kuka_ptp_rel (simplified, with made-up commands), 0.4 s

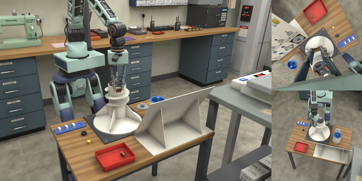R joints 21 31 23 104 -16 48 39, 516 -21 277, 1 0 -100, -48 -88 0, 27. Torso joints 403. Base. Camera 1421 -655 737, -71 58 -40, 63 77 1

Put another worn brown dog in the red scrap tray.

PTP_REL {A1 -2.13, A2 8.01, A3 -6.04, A4 -9.59, A5 1.28, A6 0.02, A7 10.91}
GRIP(14.9)
